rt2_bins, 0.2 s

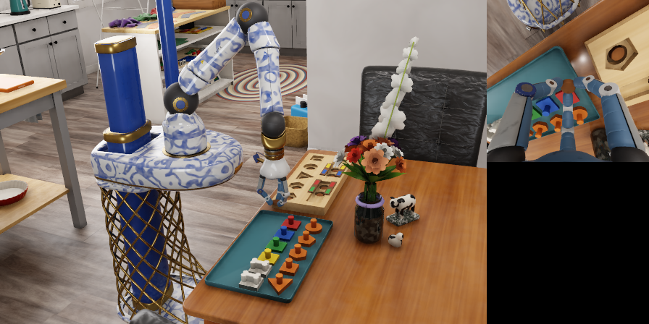R 386 -36 801, 0 0 -100, 86 51 0, 20, tips 0 -18 146, 16 9 146, -15 8 146. Base. Camera 943 -1432 1604, -39 83 -41, 91 40 -6

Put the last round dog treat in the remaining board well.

0 129 174 128 128 128 141 246 128 128 128 128 128 128 128 128 128 128 128 128
